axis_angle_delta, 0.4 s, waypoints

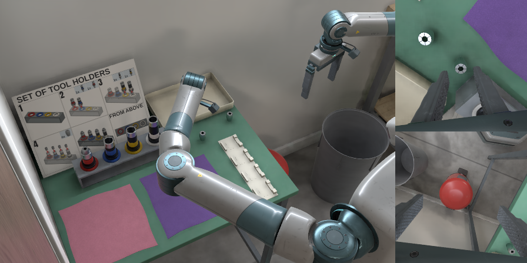R 526 -284 208, 0 0 -100, 0 100 0, 128. L 744 148 69, 12 9 -99, -60 80 0, 43. Base. Camera -102 800 1366, 49 -42 -77, -64 -77 1

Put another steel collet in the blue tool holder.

right position: 0.0 0.0 0.0; rotation: -1.00 -0.07 0.06 0.1
left position: 0.1 0.0 -3.1; rotation: -0.05 1.00 0.00 0.5
